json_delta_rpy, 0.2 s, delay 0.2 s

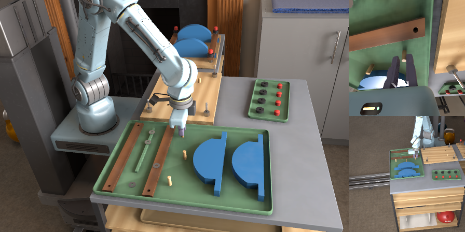R 454 -188 37, 0 0 -100, -1 100 0, 16. Base. Camera 638 -971 654, -21 79 -58, 98 21 -6

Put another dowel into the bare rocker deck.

{"arm": {"rotation": {"roll": 0.0, "pitch": 0.0, "yaw": -0.2}, "grip": 0.00}}
